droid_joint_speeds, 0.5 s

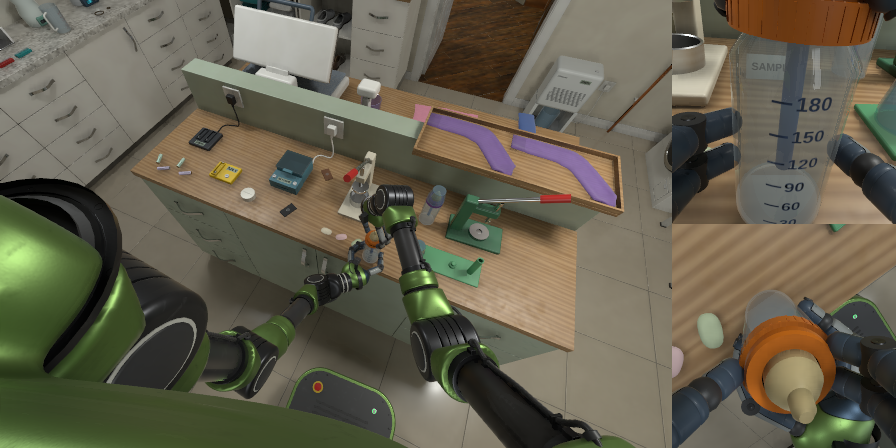R joints -29 26 68 15 -66 151, 574 76 131, -9 -12 -99, -55 -82 15, 47, tips 0 -32 145, 12 32 146, -12 33 146. L joints -7 -1 55 114 -49 -35, 565 75 48, 96 -18 -19, -18 -98 0, 50, tips 0 34 145, 12 -33 146, -12 -33 146. Torso joints 817. Base. Camera 98 26 948, 50 19 -85, 35 -94 0

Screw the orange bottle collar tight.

[0.00, -0.01, 0.01, -0.06, 0.03, 0.14, 0.74, 0.000, 0.000, 0.000, 0.000, 0.000, 0.000, 0.000, 0.000, 0.000, 0.00, 0.00, 0.00, 0.00, 0.00, 0.00, 0.72, 0.000, 0.000, 0.000, 0.000, 0.000, 0.000, 0.000, 0.000, 0.000, 0.000, 0.000, 0.000, 0.000]
